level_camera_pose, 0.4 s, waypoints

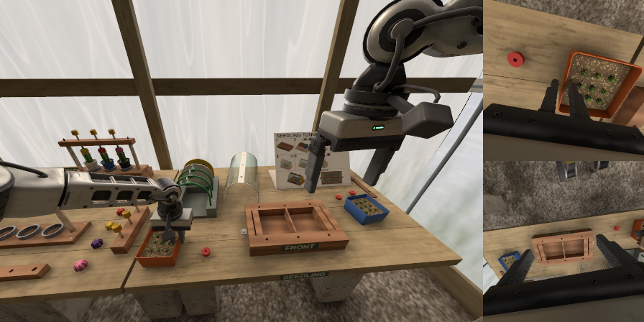R 179 173 234, 0 100 0, -99 0 -17, 110. L -215 493 345, -5 100 1, -100 -5 -3, 20. Base. Head -10 29. Camera 555, 0 49 87, 100 0 0
R545543309500600500401500483110 L446623336495600501400495497020 B500500500 E500500

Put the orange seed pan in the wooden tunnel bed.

L446625335495600501400495497020
